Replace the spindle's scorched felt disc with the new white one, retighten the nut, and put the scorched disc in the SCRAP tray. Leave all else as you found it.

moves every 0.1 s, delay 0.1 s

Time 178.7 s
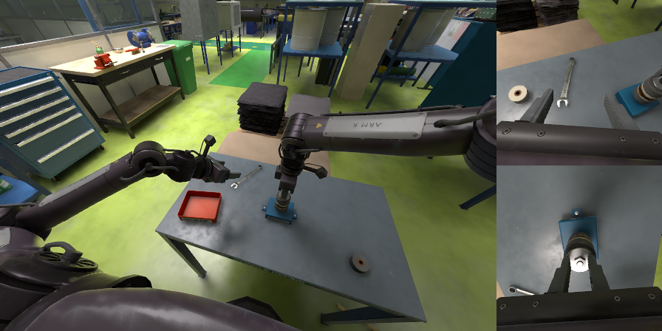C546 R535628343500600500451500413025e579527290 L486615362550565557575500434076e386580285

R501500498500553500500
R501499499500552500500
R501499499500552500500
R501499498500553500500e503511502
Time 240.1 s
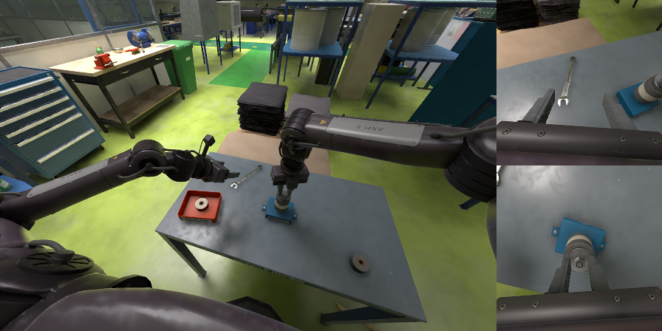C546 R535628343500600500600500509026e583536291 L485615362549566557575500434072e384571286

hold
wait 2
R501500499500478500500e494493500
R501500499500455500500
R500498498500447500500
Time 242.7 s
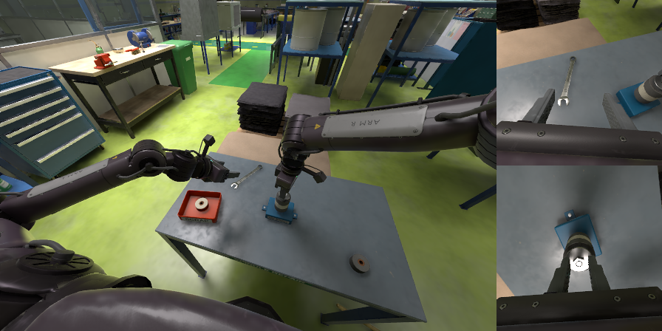C546 R535628343500600500464500407026e575521288 L485615362549566557575500434072e384571286

R501499498500448500500e498501501
R501499498500448500500e499502501
R501499499500451500485
R501500499500469500500
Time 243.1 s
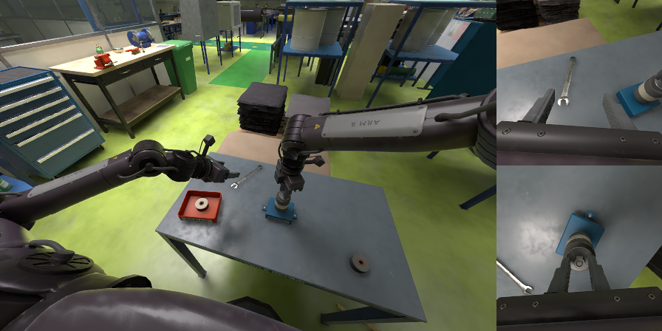C546 R535627343500600500542500409026e574520288 L485615362549566557575500434072e384571286

R500499498500489500500
R500499498500498500500
hold
hold
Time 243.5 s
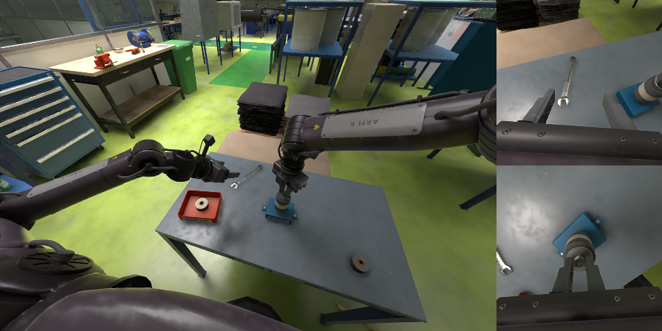C546 R535627343500600500558500419016e573519288 L485615362549566557575500434072e384571287

hold
R501500499500500500494
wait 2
R501500499501522500500
R501500499501545500500
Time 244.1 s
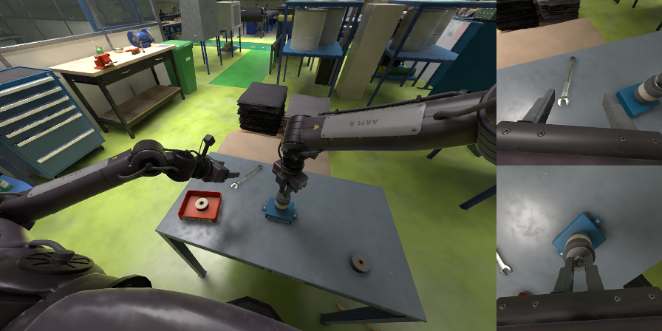C546 R535627343500600500554500416015e574520288 L485615362549566557575500434072e384571287

R501500499500552501500
R501500499500553501500
R501500499500553500500
R501500499500553500500
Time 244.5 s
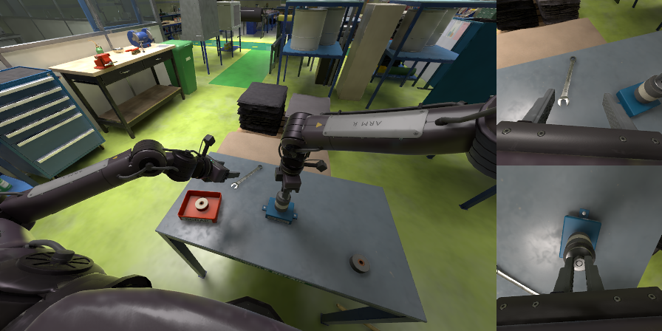C546 R535627343500600500478500402016e579527290 L485615362549566557575500434072e384571286

R500500499501552500500
R500500498500552500500
R500500498500552500500
R500500498500553500500e504512502
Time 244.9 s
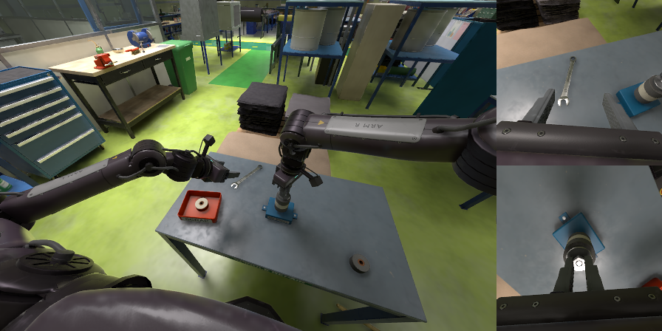C546 R535627343500600500415500447015e582533291 L485615362549566557575500434072e384571286

R500500498500553500500e500504501
R500500498500553500500e497500501
R500500498500552500500e498502501
R500500498500552500500e497500501
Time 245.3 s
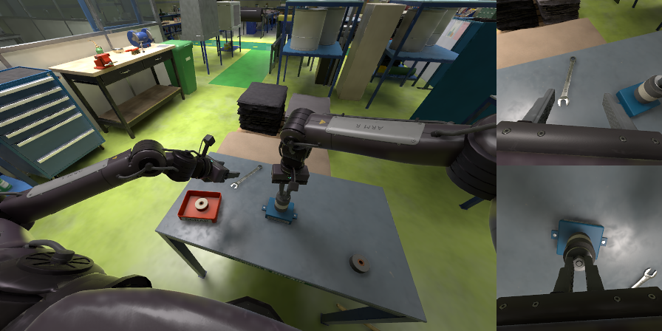C546 R535627343500600500403500525015e582534291 L485615362549566557575500434072e384571286

R500500498500553500500
R499500498500553500500e499502501
R499500498500552500500e497500501
R499500498500552500500e497500501
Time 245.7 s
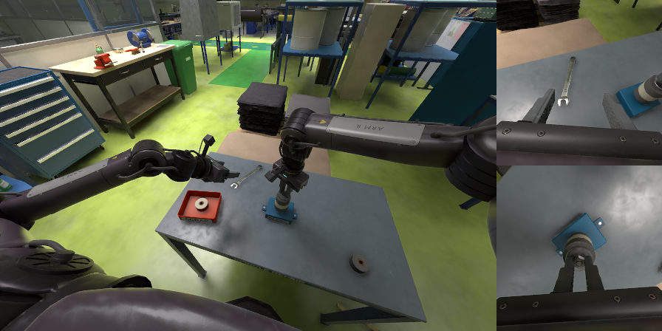C546 R535627343500600500451500587015e582534291 L485615362549566557575500434072e384571286

R499500498500553500500e497500501
R499500499500553500500e498502501
R499500499501553500500e499502501
R499500499501552500500e499503501
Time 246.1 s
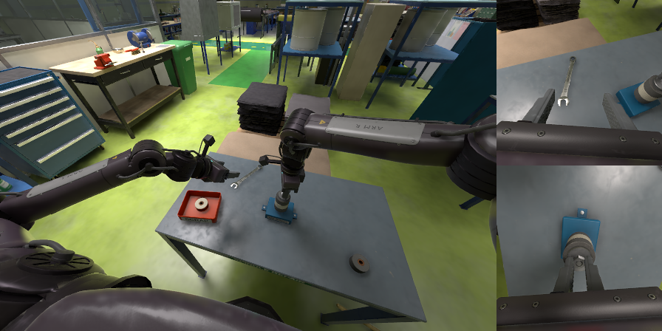C546 R535627343500600500529500596015e582534291 L485615362549566557575500434072e384571286

R499500499500552500500e498501501
R499500499500553501500e498501501
R499500499501553500500e498500501
R499500500501549500510
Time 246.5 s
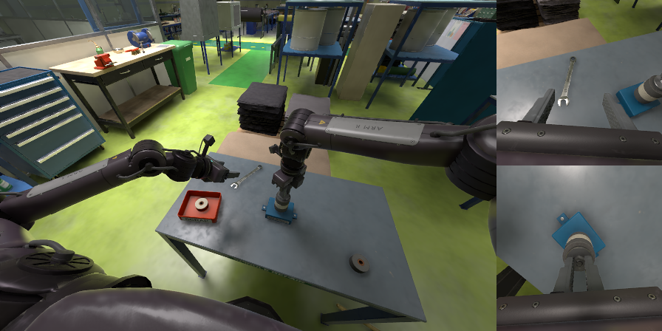C546 R535627343500600500589500545015e582534291 L485615362549566557575500434072e384571287

R499500500501531501500
R500500500500511501500
hold
hold
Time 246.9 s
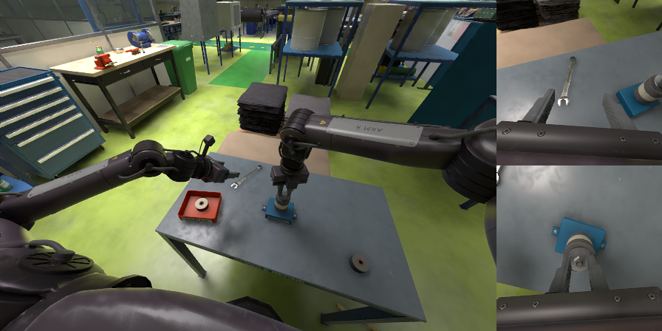C546 R535628343500600500600500509025e583537291 L485615362549566557575500434072e384571286

R501499498501500500500
hold
hold
hold
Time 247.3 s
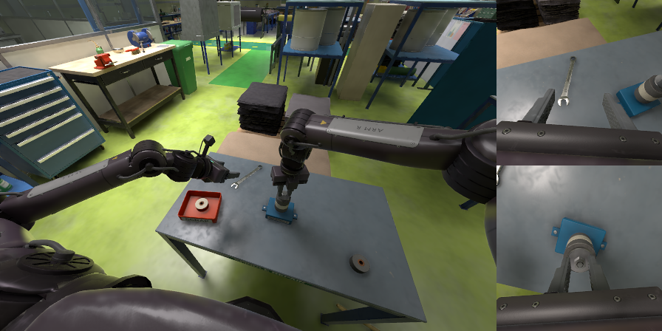C546 R535628343500600500600500509025e584536291 L485615362549566557575500434072e384571286

R500499499
hold
hold
R501499498500478500500e494493500
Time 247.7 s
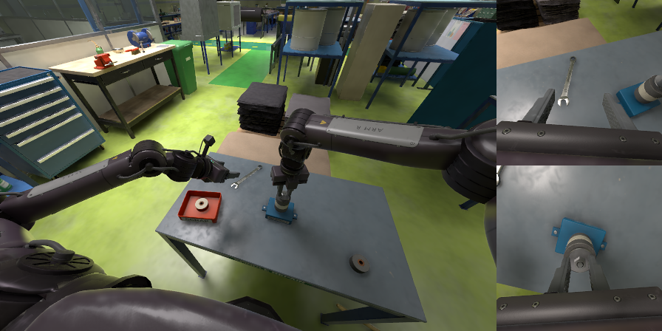C546 R535628343500600500600500509025e583536291 L485615362549566557575500434072e384571286

R501499498500455500500
R501499499500447500500
R501500499500448500500e491487499
R501500499500448500500
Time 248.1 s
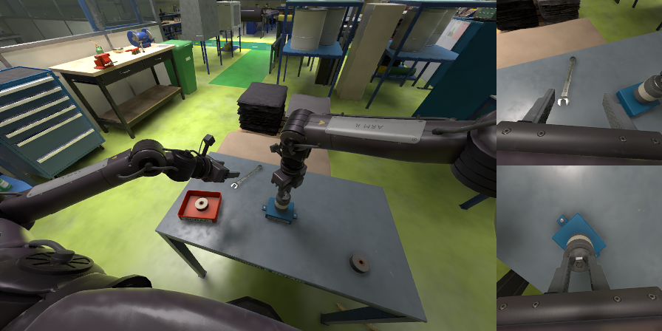C546 R535628343500600500568500574025e581530290 L485614362549566557575500434072e384571286

R500499498500447500500
R500499498500447500500e489486498
R501499499500448500500
R501499499500448500500
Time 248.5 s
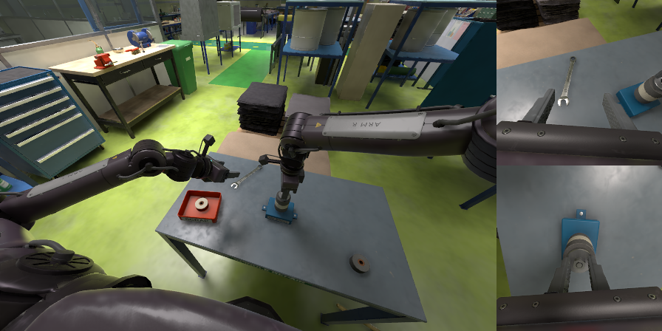C546 R535628343500600500494500600025e577524289 L485615362549566557575500434072e384571286

R501499498500447500500
R501499498500447500500e495495499
R501499499500448501500e499501501
R501500499500448501500e500503501
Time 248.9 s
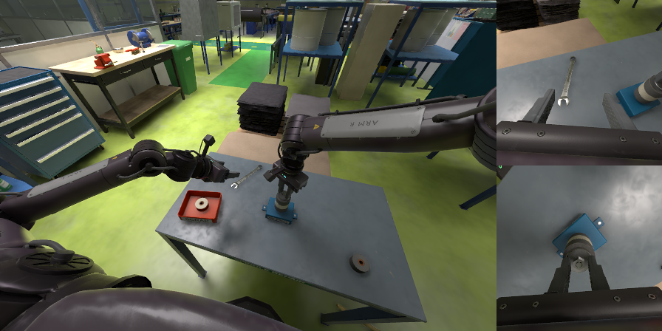C546 R535628343500600500430501572025e575521288 L485615362549566557575500434072e384571286

R501500499501447500500e500503501
R500499499501447500500
R500499498500448500500e497500501
R500499498500448500500e500503502
